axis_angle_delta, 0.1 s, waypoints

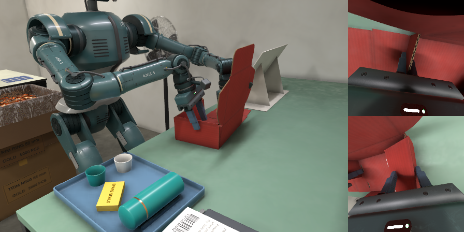R 519 9 80, 27 22 -94, 12 -97 -19, 50. L 519 247 20, 12 0 -99, 4 -100 1, 2. Base. Camera 933 -672 401, -57 74 -35, 80 60 -3

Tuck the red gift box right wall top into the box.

right position: 0.0 -1.3 -2.9; rotation: -0.98 -0.20 -0.03 7.3; gripper: 3.3
left position: 0.0 0.0 -0.2; rotation: -0.02 1.00 0.02 0.7; gripper: 0.0
base: 0.0 0.0 0.0
